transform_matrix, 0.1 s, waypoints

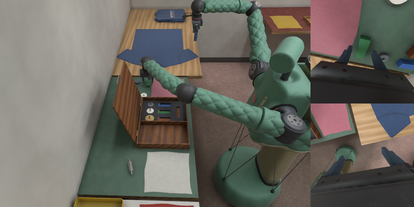R 504 -543 350, 0 0 -100, 0 -100 0, 110. L 852 -388 41, 1 -20 -98, 100 6 0, 58. Base. Camera 689 1014 1189, 6 -71 -70, -100 -5 -3
right matrix: 1.000 0.000 -0.002 0.504 0.000 -1.000 0.002 -0.543 -0.002 -0.002 -1.000 0.350; gripper: 0.110
left matrix: -0.061 0.998 0.011 0.852 0.979 0.062 -0.196 -0.388 -0.197 -0.001 -0.980 0.041; gripper: 0.058
base: 0.000 0.000 0.000

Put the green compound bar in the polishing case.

right matrix: 1.000 0.000 -0.001 0.504 0.000 -1.000 0.001 -0.543 -0.001 -0.001 -1.000 0.351
left matrix: -0.068 0.998 0.014 0.853 0.977 0.069 -0.203 -0.390 -0.203 0.000 -0.979 0.025
